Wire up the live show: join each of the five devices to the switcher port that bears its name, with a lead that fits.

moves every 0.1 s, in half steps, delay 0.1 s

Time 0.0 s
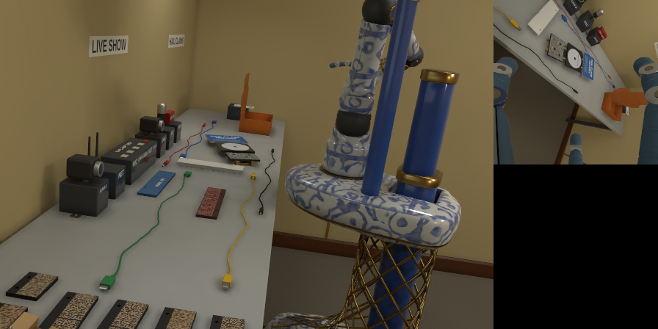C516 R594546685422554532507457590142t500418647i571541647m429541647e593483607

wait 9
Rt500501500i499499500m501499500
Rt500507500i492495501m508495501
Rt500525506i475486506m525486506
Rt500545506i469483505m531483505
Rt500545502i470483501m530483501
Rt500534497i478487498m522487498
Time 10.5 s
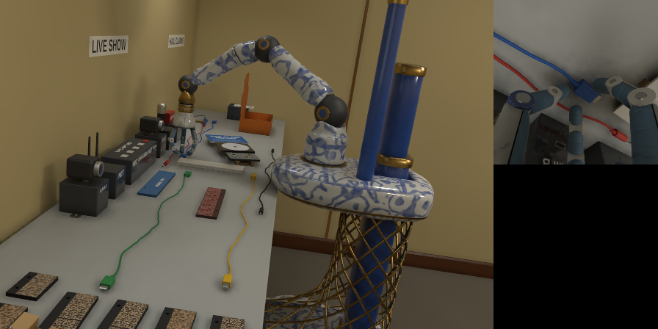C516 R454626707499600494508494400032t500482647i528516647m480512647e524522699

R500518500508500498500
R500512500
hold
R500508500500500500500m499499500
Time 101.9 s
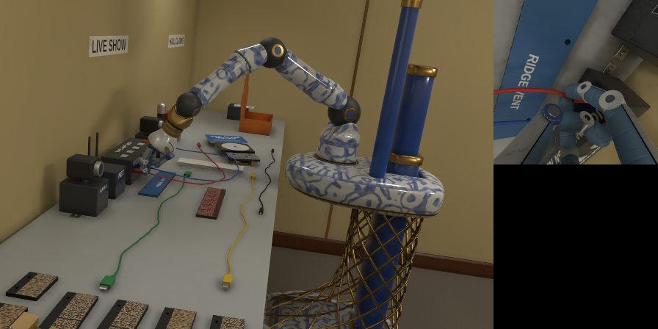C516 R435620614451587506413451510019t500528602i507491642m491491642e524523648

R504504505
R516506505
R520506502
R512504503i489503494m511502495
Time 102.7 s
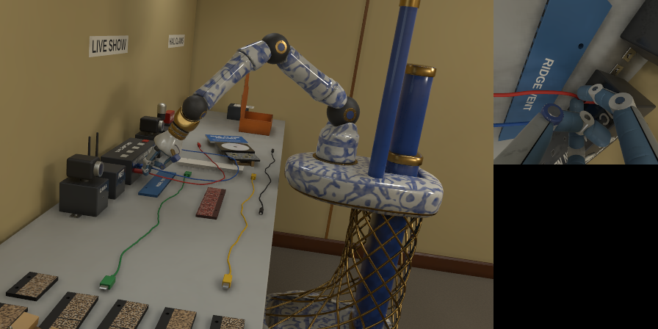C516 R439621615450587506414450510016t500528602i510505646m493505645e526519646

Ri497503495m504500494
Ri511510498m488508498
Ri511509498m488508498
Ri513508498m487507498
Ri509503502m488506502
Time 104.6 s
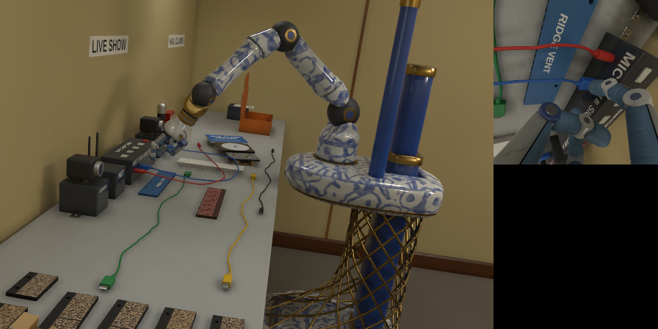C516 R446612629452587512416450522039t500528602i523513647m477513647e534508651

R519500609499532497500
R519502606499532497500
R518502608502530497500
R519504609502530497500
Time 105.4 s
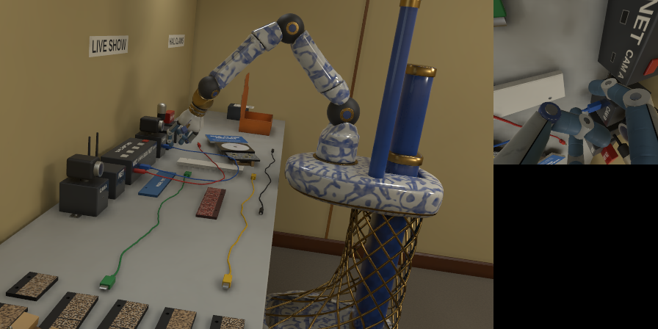C516 R455612676464589530433454557039t500528602i523513647m477513647e538503665

R518504608499530497500e495504539
R518504608499530497500e496506537
R518502608500530500500e495508539
R516502607500530500500
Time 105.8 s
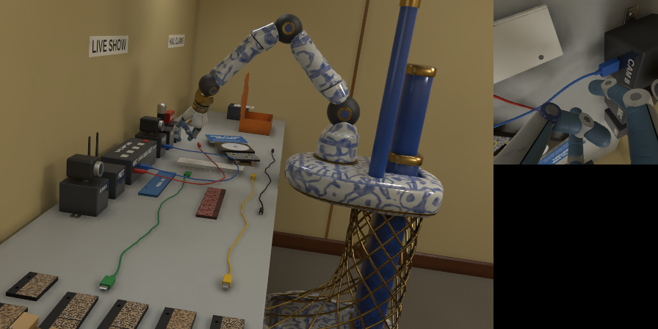C516 R459613699473589536446455572039t500528602i523513647m477513647e537503673

R518502608498530499500
R516502607498530499500
R516502607498530499500
R518504608498530499500
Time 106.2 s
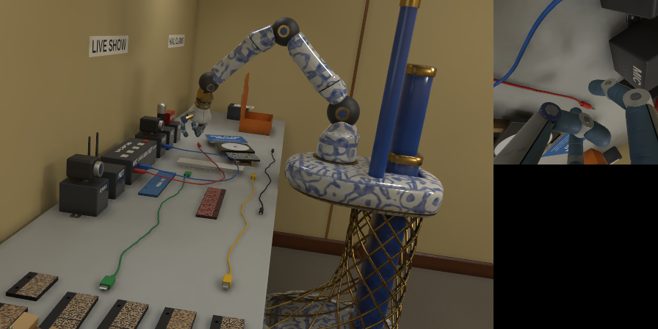C516 R463614722482590540464457582038t500528602i523513647m477513647e536506683

R516504607500528500500
R512502586500520500500
R509500559500514500500
R505500531
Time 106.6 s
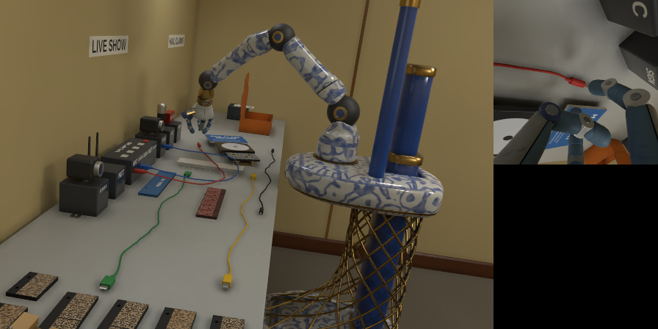C516 R467615744491591541480458588039t500528602i523513647m477513647e534511692

hold
hold
hold
hold
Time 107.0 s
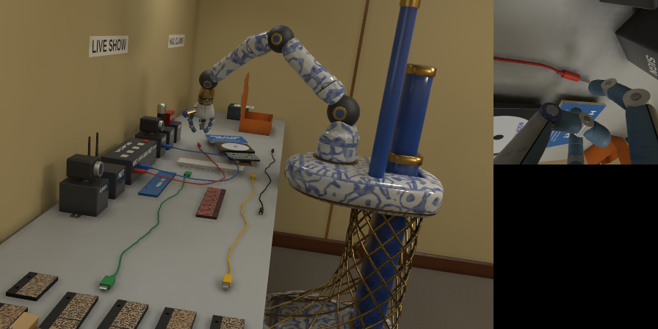C516 R468615748492591541483458589038t500528602i523513647m477513647e534512694

hold
Ri497498500m503498500
hold
hold
hold
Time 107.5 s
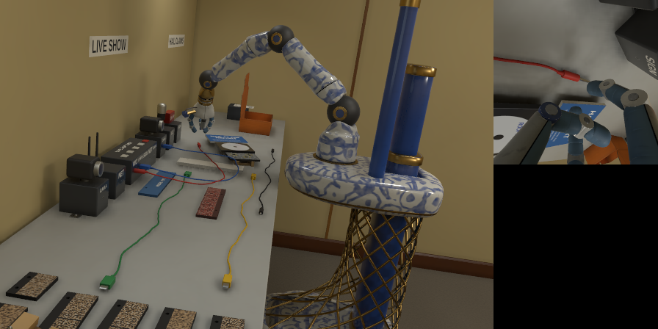C516 R468615748492591542483458589035t500528602i521512647m479512647e534512694

hold
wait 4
R502516501
R502534504
R502544504
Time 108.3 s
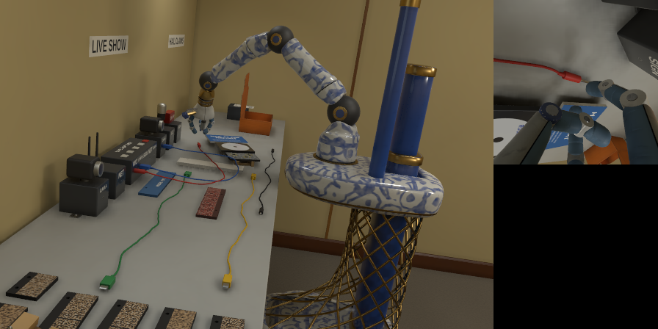C516 R468617748492591541483458589034t500528602i520511647m480512647e534513694

R503546502e485524510
R503542502
R503538502
R500528500
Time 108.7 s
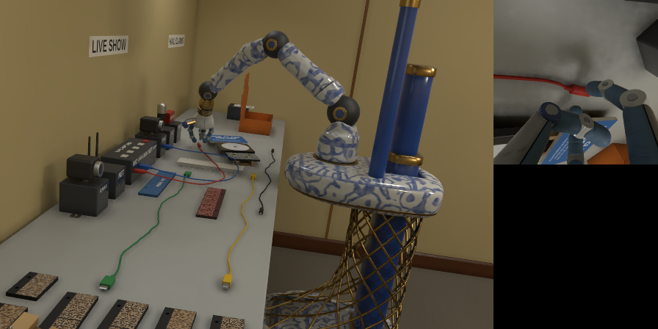C516 R468626749492591542483458589034t500528602i520511647m480512647e531518695

R500518500
R500508500
hold
hold
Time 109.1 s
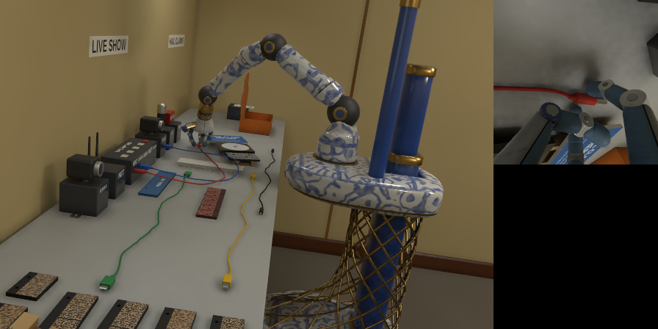C516 R468630749492591542483458589034t500528602i520512647m480512647e529520695

Ri499499500
hold
R502498501
R502494501i499498499
hold
Ri501500500
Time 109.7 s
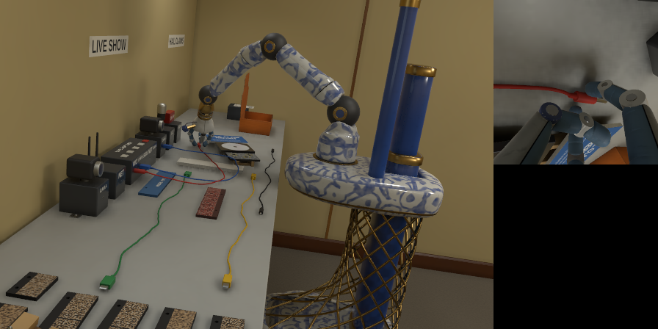C516 R469629749492591542483458589033t500528602i519510646m480512647e529519695

hold
hold
Ri491495500m510494500
hold
Ri492496500
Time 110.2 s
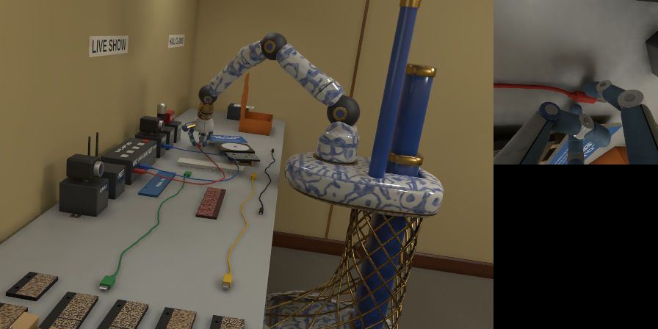C516 R468629749492591541483458589027t500528602i516509647m484509647e529519695

hold
Ri494498499m505498498
Ri491497498m508497498
Ri489497496m510496496
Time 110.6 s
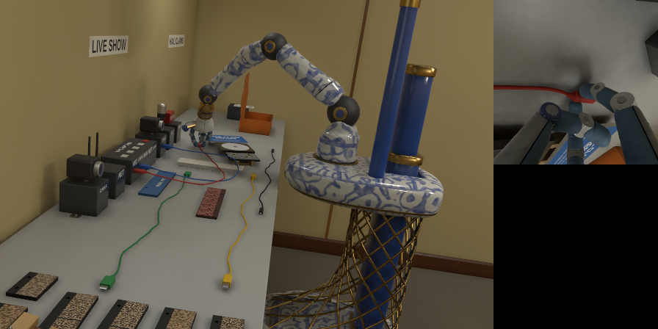C516 R468629749492591542483458589022t500528602i512506648m488507648e529519695

Ri487496495m511496495
Ri486496493m513496494
Ri485496491m514496492
hold
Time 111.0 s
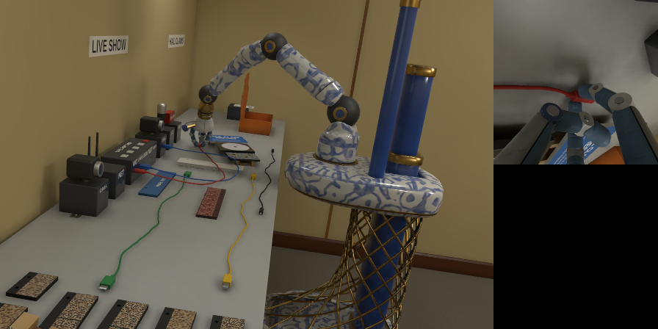C516 R468629749492591542483458589020t500528602i511506648m488506648e529519695

hold
hold
R500490500
R500478500
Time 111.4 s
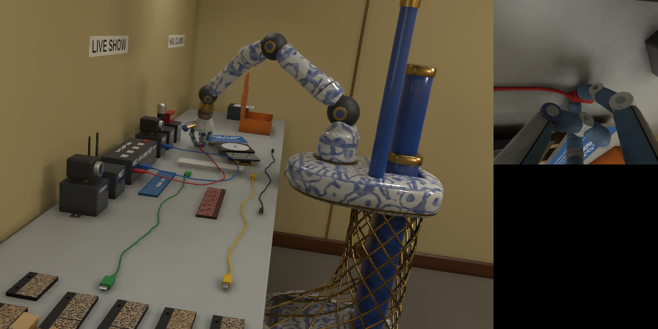C516 R469629749492591542483458589020t500528602i511505646m488505647e529519695

R500464500
R500458500
R500470500
hold
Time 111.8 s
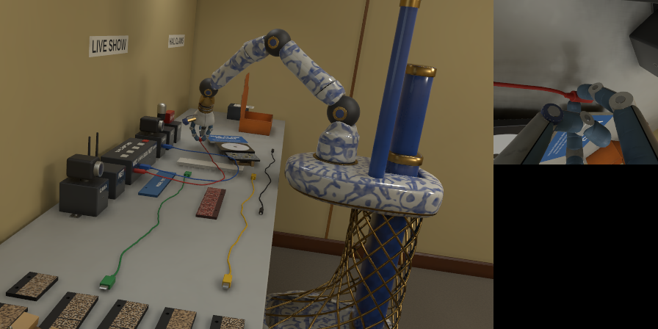C516 R469621749492591541483458589020t500528602i511504646m488504647e532515695

hold
hold
R498498499500494500500
R498496496500484500500
R498492492500474500500
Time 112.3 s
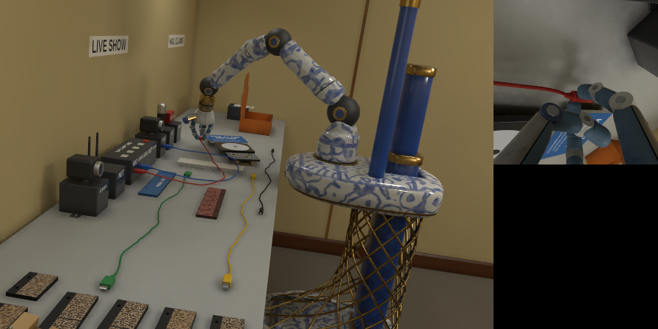C516 R468621749491591541481458589020t500528602i511504646m488504647e533515695

R497492489500466500500
R497492489500462500500
R496492491500462500500
R496492491498462499500
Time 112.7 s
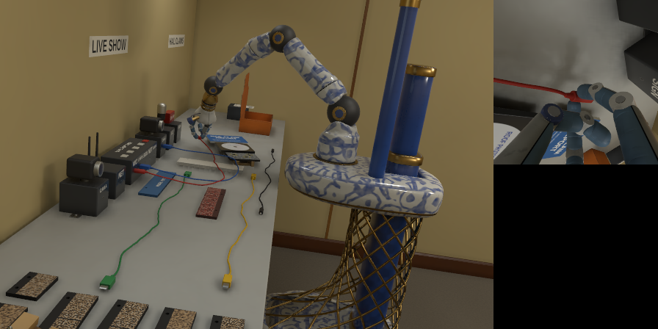C516 R467619747482590539461457582019t500528602i511504646m488504647e536511696

R496492491498462499500
R496492491499462502500
R496492491499462502500
R496492491498462499500
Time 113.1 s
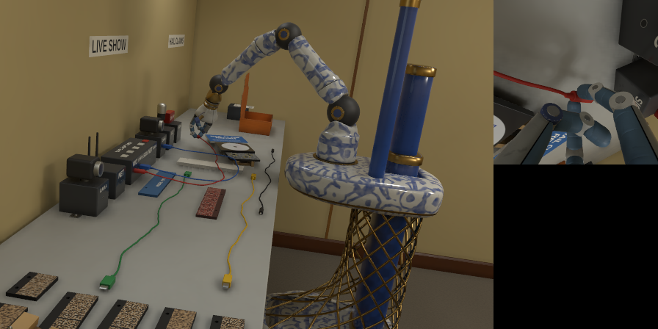C516 R466618745472590532440457568020t500528602i511504646m488504647e542509701

R495492492498462499500
R495492492499462502500
R495492492499462502500e533508547
R493492491500462500500e532512549
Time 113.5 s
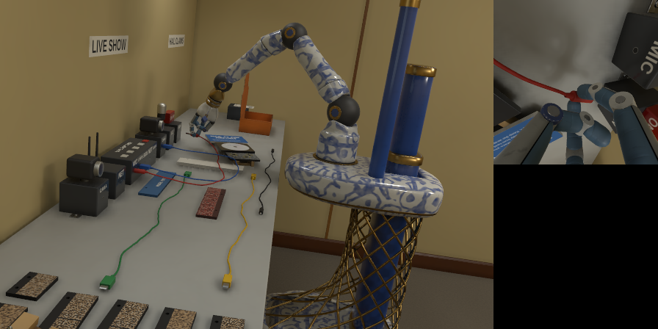C516 R465616743464591523424458548019t500528602i511504646m488504646e548509708

R493494491498462499500
R493494491497462501500
R494492494499464502500
R494494494500470500500
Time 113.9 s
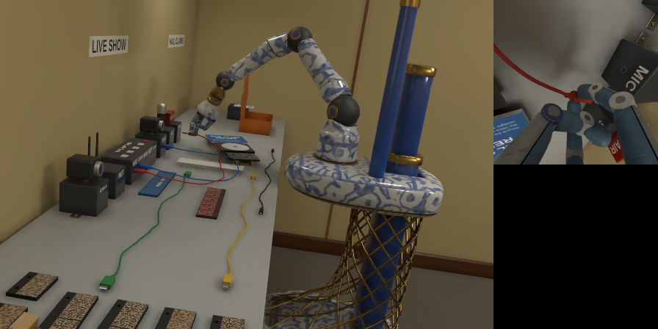C516 R463614740460591512413458525019t500528602i511504646m488504646e554512718

R495496492500478500500
hold
hold
hold
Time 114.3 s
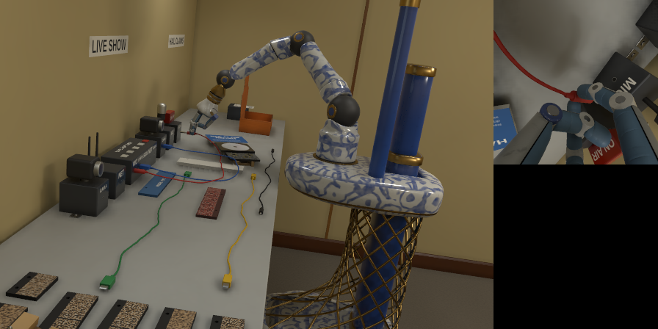C516 R462613739458591506410458511020t500528602i511504646m488504646e557514723

R498508492
R493514484
R489518479
R488520477
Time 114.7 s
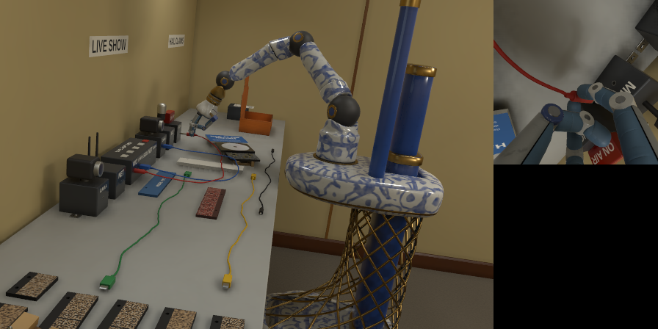C516 R462615738458591505410458511019t500528602i511504646m488504646e556515722

R487520478
R484518479
R485512486
R488506493
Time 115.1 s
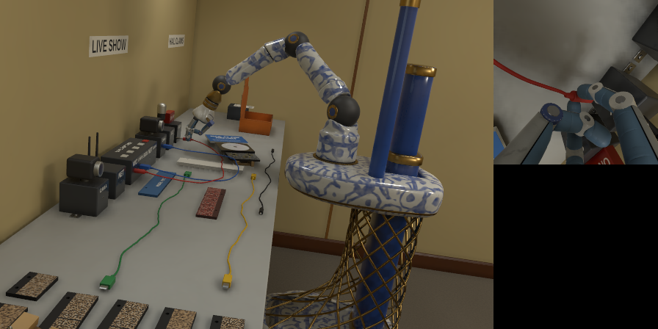C516 R459619733458591505410458511019t500528602i511504646m488504646e551516720

R494502499
hold
hold
R499500502
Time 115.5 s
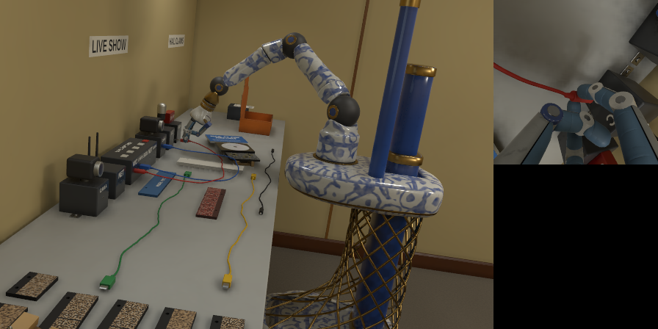C516 R457620732458591505410458511019t500528602i511504646m488504646e550517720

R495500504
R491498504
R490498501
R488500500
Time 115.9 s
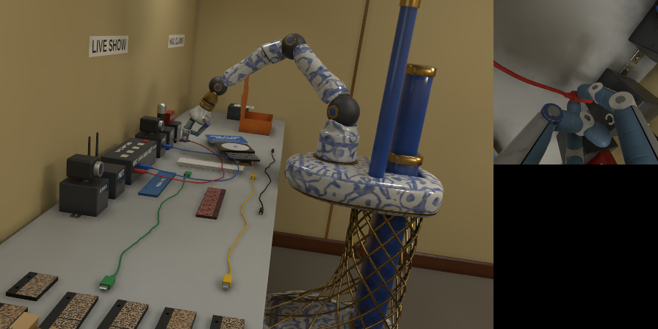C516 R456620733458591505410458511019t500528602i511504646m488504646e549518720

R487500502
R487500502
R488500500
hold
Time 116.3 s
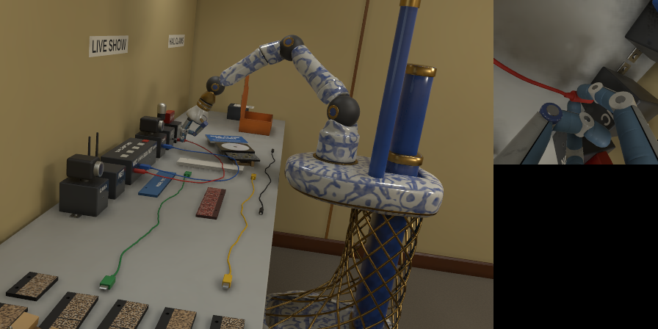C516 R453620733458591505410458511019t500528602i511504646m488504646e547520720

R497498501
hold
hold
Ri509505500m493504500
Ri513508498m487507499
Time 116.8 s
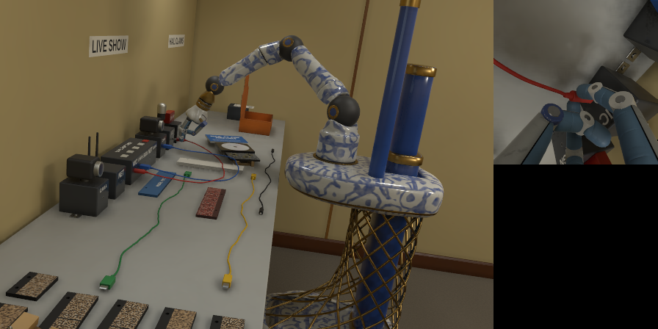C516 R453620733458591505410458511019t500528602i511503646m488504646e547520720

Rm487508499
Ri507505500m493505500
R500500500i499502502m501501501
Ri496500502m505500501
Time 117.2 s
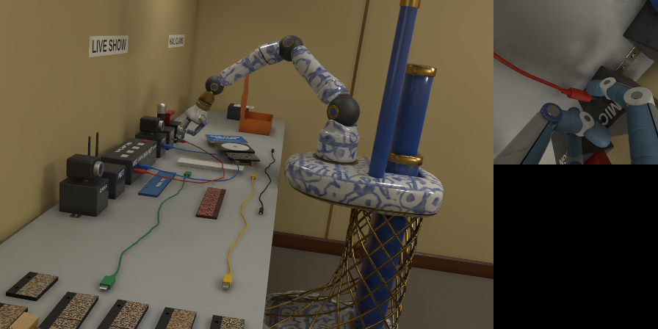C516 R453620733458591505410457511037t500528602i523511644m476511645e547520720

hold
hold
Ri498499500
hold
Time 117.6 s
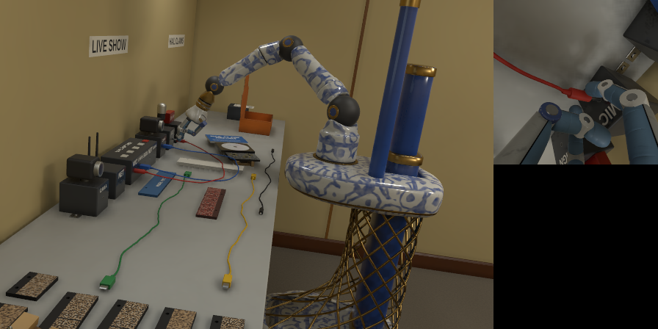C516 R452620733458591505410458511032t500528602i519510646m481511646e547520720

hold
R515512502501500510500
R530522504503500518500
R526516504503498515500
hold
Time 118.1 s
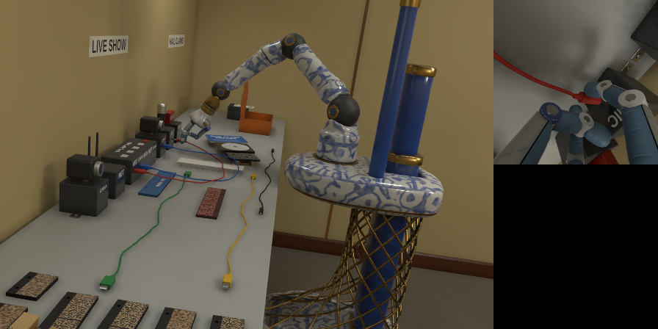C516 R456623734451587507414450510031t500528602i518510646m481511646e549518720

hold
hold
Ri491495500m509495500
Ri484491497m516491497
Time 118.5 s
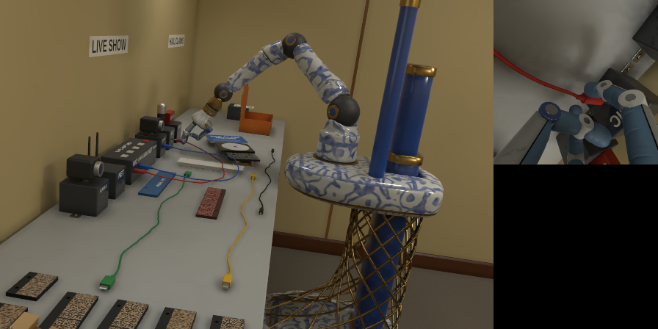C516 R456623734450586506414449510031t500528602i518510646m482510646e550517720

Ri482490495
Ri480490492m513493495
Ri481493491m516493492
Rm522492488
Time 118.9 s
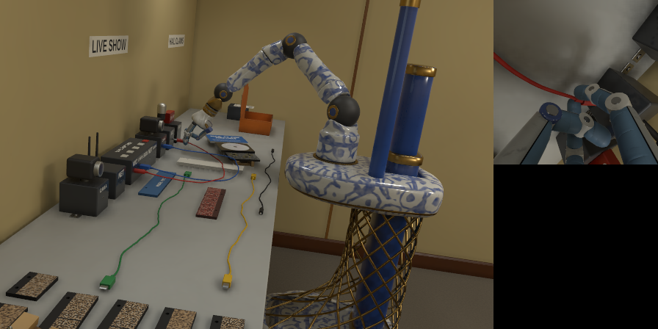C516 R456623734450586506414449510015t500528602i508501646m491502646e550517720

R502500501m525493485
Ri483496491m528494482
Rm529496480
Rm528498480
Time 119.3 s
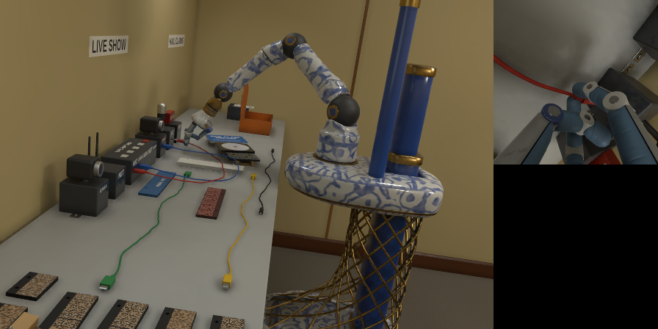C516 R456623734450586506414449510012t500528602i511497647m497500643e550517720

hold
Rm493498502
hold
Rm493497503
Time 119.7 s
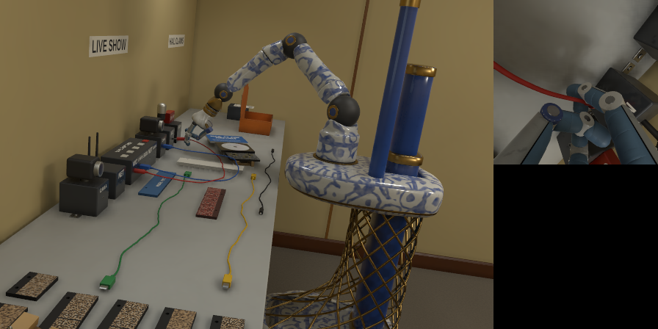C516 R456623734450586506414449510012t500528602i499492640m499505643e550517720

hold
R499498502
R492490505
R486486508
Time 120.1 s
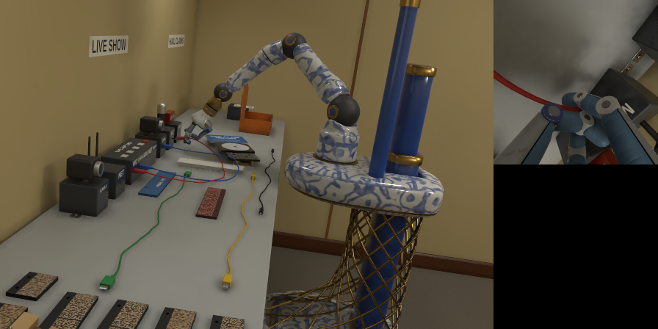C516 R456623734450586506414449510014t500528602i495492638m496505645e550517720

R482488508
R478492506
R475492504
R475492504m502499499
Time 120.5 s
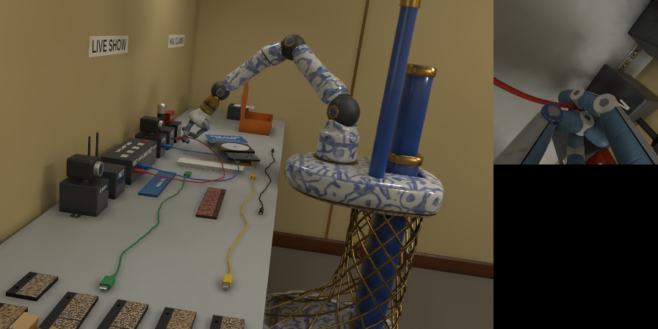C516 R453622734450586506414450510015t500528602i497486637m496501644e549519721

R471492506m504500498
R471494506m506501497
R468492507m507503497
R464492506m508506496
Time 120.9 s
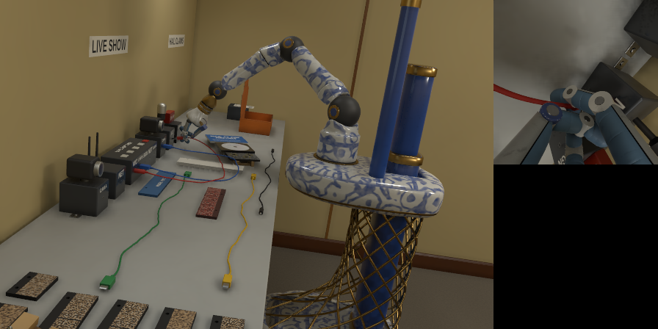C516 R451622735450586506414450510021t500528602i498477633m496498643e547521721

R460492504m510509497
R458492505m511512497
R458492508
hold
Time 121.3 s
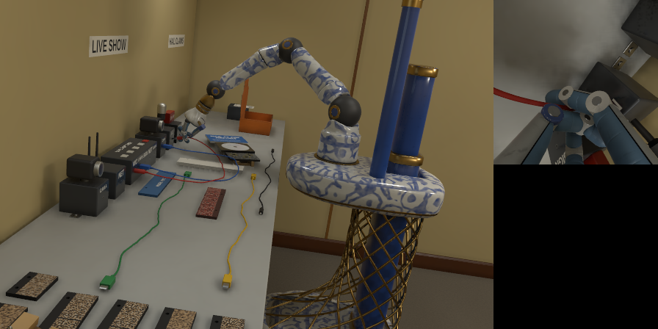C516 R449622734451587506414450510024t500528602i495474629m495499643e546522721

hold
R479494508
R497496505
R510498503
R523498500e518488506
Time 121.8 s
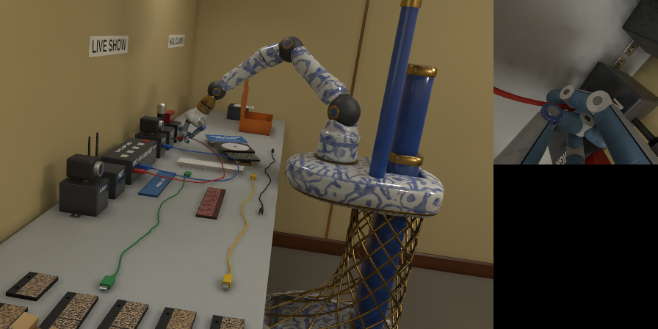C516 R450622735450586507414449510023t500529602i497476631m495503644e547521721

R532498498m504493496e521484503
R534500497m506484492e521482501
R524498498m507479489
Rm504490495
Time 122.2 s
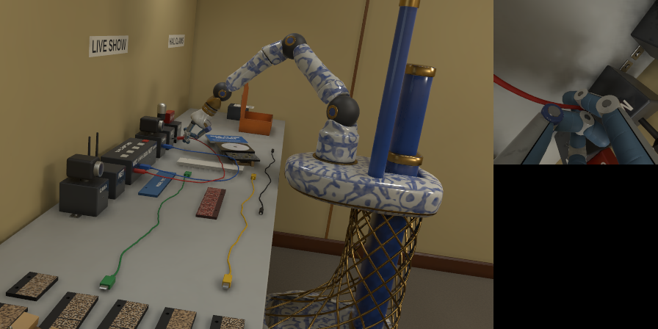C516 R456623734449586507415449510013t500528602i497492639m496505644e550517721

Rm503496498
Rm503500499
hold
hold
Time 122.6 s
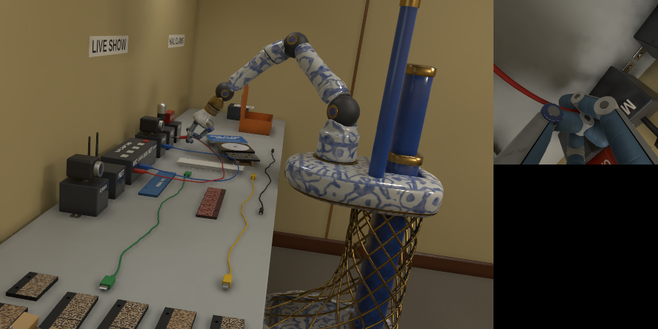C516 R458622734450586506414449510014t500528602i493491636m495503644e551517721

hold
Ri510510506m490505502
Ri515513507m486506502
Ri516512508
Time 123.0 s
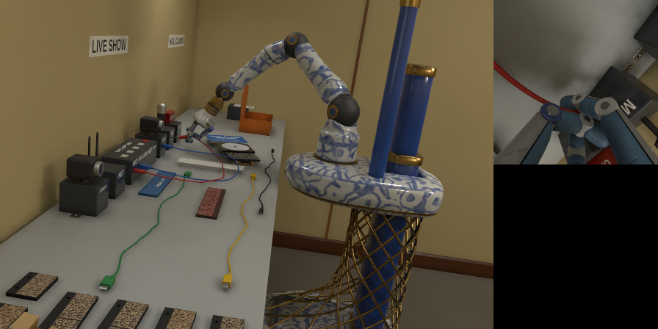C516 R458622734450586506414449510015t500528602i496495638m491507646e551517721

Ri518512506
Ri514508504
hold
hold
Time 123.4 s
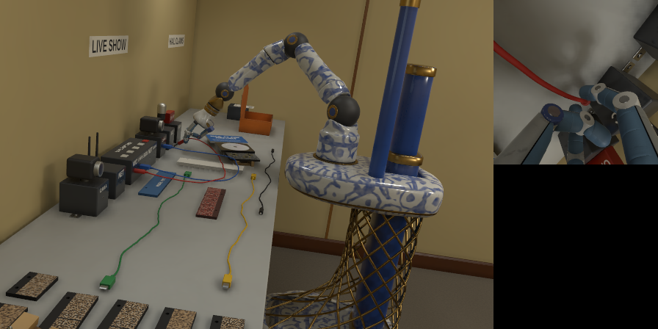C516 R458622734450586506414449510028t500528602i514508646m482510646e551517721

hold
hold
hold
hold
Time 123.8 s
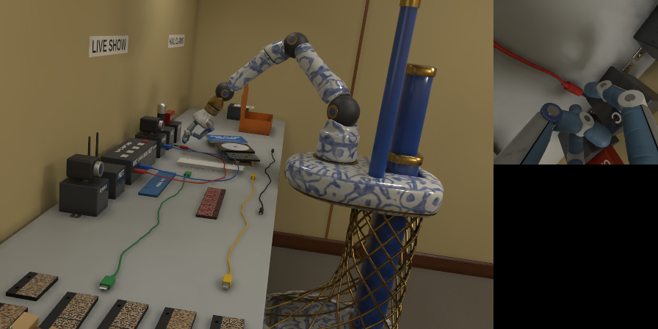C516 R458622734450586506414449510031t500528602i518510647m482510646e551517721

R500504504498512496500
R498508508498526492500
R495510504499532490500
R496512502498532492500
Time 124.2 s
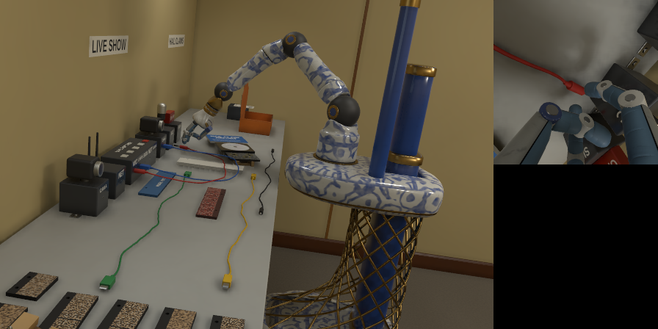C516 R458624735454588511414453521031t500528602i518510647m482510646e546516715

R497516501497528494500
R500518500499520495500
R500518500500510496500
R500516500
